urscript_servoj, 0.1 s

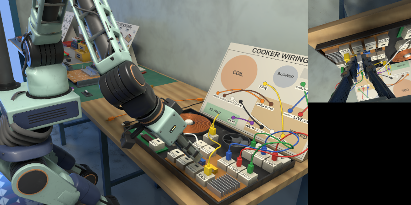R joints 89 39 0 100 54 54 -125, 223 -514 881, 65 -2 -76, 3 100 0, 15. Torso joints 303. Base. Camera -195 -942 1257, 53 76 -38, 82 -58 0
servoj([1.5466, 0.6810, -0.0024, 1.7443, 0.9408, 0.9339, -2.1887])
rq_move(228)
set_torso([0.303])
set_base([0.000, 0.000, 0.0000])

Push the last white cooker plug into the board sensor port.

servoj([1.5468, 0.6858, -0.0004, 1.7469, 0.9441, 0.9286, -2.1941])
rq_move(255)
set_base([0.000, 0.000, -0.0001])
